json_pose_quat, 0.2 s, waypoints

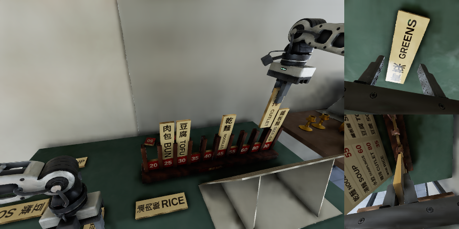R 483 -486 299, 0 0 -100, 100 -1 0, 10. L 307 175 41, -21 0 -98, 3 -100 0, 66. Base. Camera 128 -19 499, 84 -18 -51, -21 -98 0
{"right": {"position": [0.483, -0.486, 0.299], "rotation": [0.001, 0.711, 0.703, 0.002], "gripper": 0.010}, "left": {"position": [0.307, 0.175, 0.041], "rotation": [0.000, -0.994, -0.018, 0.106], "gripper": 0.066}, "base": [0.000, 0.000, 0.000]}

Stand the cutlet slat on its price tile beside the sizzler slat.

{"right": {"position": [0.485, -0.483, 0.296], "rotation": [0.003, 0.711, 0.703, -0.002], "gripper": 0.000}, "left": {"position": [0.306, 0.177, 0.036], "rotation": [0.000, -0.994, -0.017, 0.105]}}
